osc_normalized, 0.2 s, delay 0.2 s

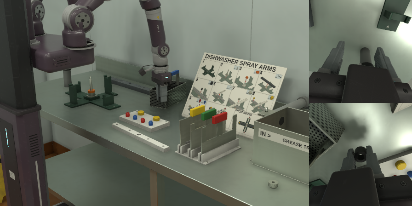R 411 -285 852, 1 -1 -100, -24 -97 1, 25. L 395 313 929, 0 1 -100, -100 0 0, 65. Base. Camera -941 -1703 1494, 64 70 -32, 73 -68 -2

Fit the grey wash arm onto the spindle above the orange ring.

[-0.048, 0.185, -0.004, 0.002, 0.001, 0.431, 0.69, 0.179, -0.190, -0.087, 0.000, 0.000, 0.000, -0.37, 0.000, 0.000, 0.000]
